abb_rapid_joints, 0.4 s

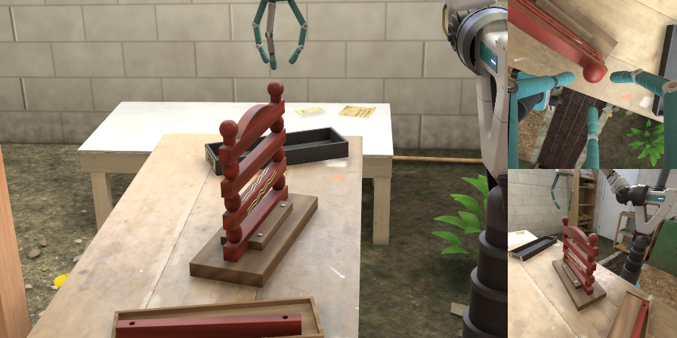R joints -7 133 20 116 130 -77 138, 462 -368 1118, 0 1 -100, -26 -97 -1, 55, tips 0 -34 199, 30 17 199, -29 17 199. Torso joints 324. Base. Camera 494 1459 1612, 2 -92 -39, -100 0 -4
MoveAbsJ [-7.2,132.6,20.3,116.1,130.3,-77.1,138.4], vmax, fine, tool0;
g_MoveTo 55.3;
Set_thumb [0.0,-34.0,199.5];
Set_index [29.7,17.1,199.2];
Set_middle [-29.1,17.4,199.0];
Set_torso [323.9];
Set_base [0.0,0.0,0.0];

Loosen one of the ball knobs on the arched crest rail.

Set_thumb [0.0,-34.2,199.5];
Set_index [29.7,17.1,199.0];
Set_middle [-29.4,17.7,199.1];
Set_base [0.0,1.7,0.0];
